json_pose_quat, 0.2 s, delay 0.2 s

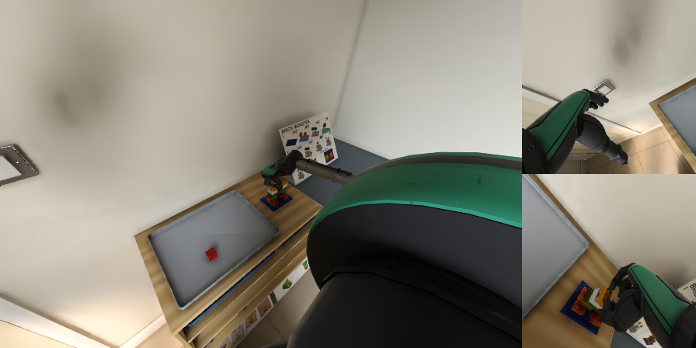R 457 -533 115, 0 -24 -97, 100 -5 1, 11, tips 17 29 106, 18 65 108, 6 45 62, -10 43 56, -22 41 51. L 495 72 521, 1 1 -100, -100 0 -1, 96, tips 15 12 123, 21 -106 124, 4 -106 125, -13 -107 122, -28 -104 102. Base. Head -45 37. Camera 72 -62 645, 55 -57 -61, -71 -70 2
{"right": {"position": [0.457, -0.533, 0.115], "rotation": [0.087, 0.718, 0.686, -0.083], "gripper": 0.011, "thumb": [0.017, 0.029, 0.106], "index": [0.018, 0.065, 0.108], "middle": [0.006, 0.045, 0.062], "ring": [-0.010, 0.043, 0.056], "little": [-0.022, 0.041, 0.051]}, "left": {"position": [0.495, 0.072, 0.521], "rotation": [0.006, -0.707, 0.707, 0.001], "gripper": 0.096, "thumb": [0.015, 0.012, 0.123], "index": [0.021, -0.106, 0.124], "middle": [0.004, -0.106, 0.125], "ring": [-0.013, -0.107, 0.122], "little": [-0.028, -0.104, 0.102]}, "base": [0.000, 0.000, 0.000], "head": [-0.789, 0.642]}

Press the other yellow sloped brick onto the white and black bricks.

{"right": {"position": [0.459, -0.533, 0.112], "rotation": [0.079, 0.710, 0.696, -0.069], "gripper": 0.000, "thumb": [0.017, 0.037, 0.103], "index": [0.019, 0.057, 0.104], "ring": [-0.010, 0.043, 0.057], "little": [-0.022, 0.042, 0.051]}, "left": {"position": [0.494, 0.072, 0.521]}}
